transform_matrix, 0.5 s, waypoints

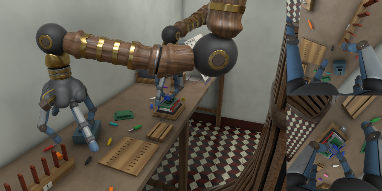R 416 -92 99, 4 5 -100, 100 -2 4, 23, tips 0 -21 178, 116 0 177, 0 21 177, -116 0 177. L 523 420 158, 1 0 -100, 36 93 0, 71, tips 0 45 179, 146 0 158, 0 -45 179, -144 0 160. Base. Camera 34 820 513, 46 -80 -39, -88 -47 -5
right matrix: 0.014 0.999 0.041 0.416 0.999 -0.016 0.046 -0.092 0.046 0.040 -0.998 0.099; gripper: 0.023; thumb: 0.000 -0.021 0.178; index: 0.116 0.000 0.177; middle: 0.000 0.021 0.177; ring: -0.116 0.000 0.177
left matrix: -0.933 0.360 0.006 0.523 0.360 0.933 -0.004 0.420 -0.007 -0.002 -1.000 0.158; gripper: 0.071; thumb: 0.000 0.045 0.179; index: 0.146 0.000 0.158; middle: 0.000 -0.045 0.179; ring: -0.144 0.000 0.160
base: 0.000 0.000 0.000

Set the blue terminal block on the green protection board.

right matrix: 0.007 1.000 0.024 0.415 0.999 -0.008 0.053 -0.093 0.054 0.024 -0.998 0.093; gripper: 0.008; thumb: 0.000 -0.012 0.172; middle: 0.000 0.007 0.169; ring: -0.116 0.000 0.176
left matrix: -0.933 0.360 0.006 0.523 0.360 0.933 -0.004 0.420 -0.007 -0.001 -1.000 0.158; middle: 0.000 -0.046 0.179; ring: -0.147 0.000 0.156
